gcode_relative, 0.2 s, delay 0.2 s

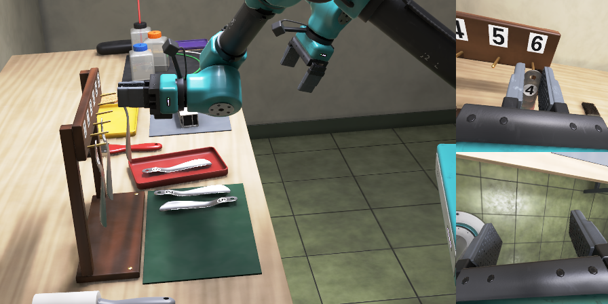R 472 -314 964, 48 -9 -87, 46 -82 34, 94. L 776 55 1040, 97 24 6, 24 -97 0, 22. Camera 308 1402 1512, 18 -90 -40, -98 -17 -6

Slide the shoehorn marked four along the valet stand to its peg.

T2 G91 G1 X-8.7 Y26.3 Z-0.2 A0.0 B0.0 C0.0 S0.5
